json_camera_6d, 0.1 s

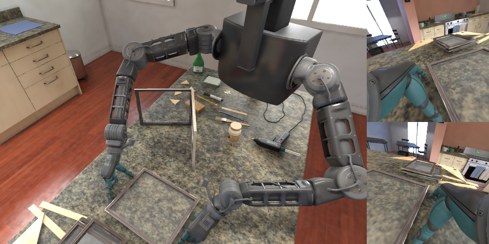R -260 264 938, 32 83 46, -55 56 -63, 75, tips 16 -15 122, 16 105 124, 6 44 75, -10 40 67. L 17 386 802, -34 55 77, 53 -56 63, 74, tips 15 14 122, 16 -105 124, 6 -44 75, -10 -41 66. Base. Camera 834, 0 -74 -67
{"right": {"position": [-0.260, 0.264, 0.938], "rotation": [0.774, 0.053, -0.631, -0.548, 0.555, -0.626], "gripper": 0.075, "thumb": [0.016, -0.015, 0.122], "index": [0.016, 0.105, 0.124], "middle": [0.006, 0.044, 0.075], "ring": [-0.010, 0.040, 0.067]}, "left": {"position": [0.017, 0.386, 0.802], "rotation": [-0.777, -0.622, 0.101, 0.532, -0.562, 0.633], "gripper": 0.074, "thumb": [0.015, 0.014, 0.122], "index": [0.016, -0.105, 0.124], "middle": [0.006, -0.044, 0.075], "ring": [-0.010, -0.041, 0.066]}, "base": [0.000, 0.000, 0.000]}

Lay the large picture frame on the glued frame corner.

{"right": {"position": [-0.258, 0.269, 0.947], "rotation": [0.774, 0.057, -0.631, -0.548, 0.560, -0.621], "gripper": 0.061, "thumb": [0.015, -0.012, 0.123], "index": [0.016, 0.106, 0.124], "middle": [0.006, 0.044, 0.075], "ring": [-0.010, 0.040, 0.066]}, "left": {"position": [0.019, 0.390, 0.808], "rotation": [-0.777, -0.622, 0.101, 0.532, -0.562, 0.633], "gripper": 0.072, "thumb": [0.015, 0.012, 0.123], "index": [0.016, -0.106, 0.124], "middle": [0.006, -0.044, 0.074], "ring": [-0.010, -0.041, 0.066]}, "base": [0.000, 0.000, 0.000]}
